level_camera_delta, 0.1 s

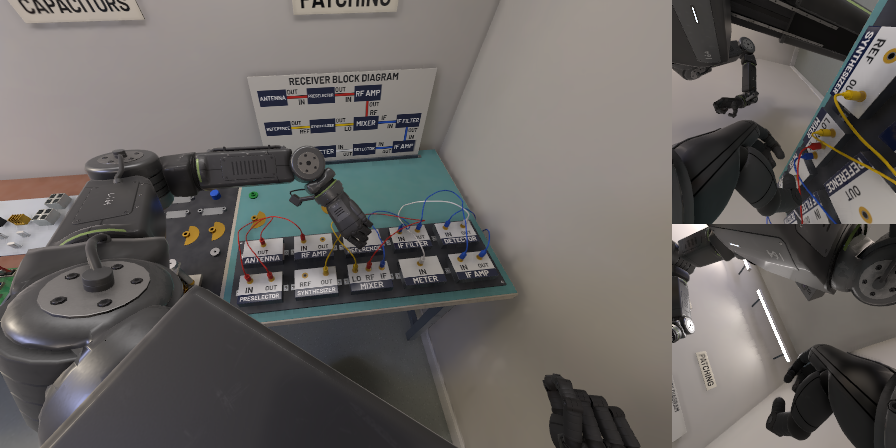R 273 357 35, 7 -8 99, -42 -91 -5, 12, tips 14 22 90, 14 57 91, 5 36 63, -8 34 55, -18 33 50. L 60 469 320, 57 81 15, -29 3 96, 12, tips 14 -22 90, 15 -56 92, 5 -37 63, -8 -33 55, -18 -33 50. Base. Head 29 53. Camera 1444, 0 80 60, 100 0 0

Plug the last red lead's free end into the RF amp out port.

R501500500500500500500t500499500i500500500m500500500r500500499l500500499 L497483560503483529500t500500500i500500500m500500500r500500499l500500500 B500500500
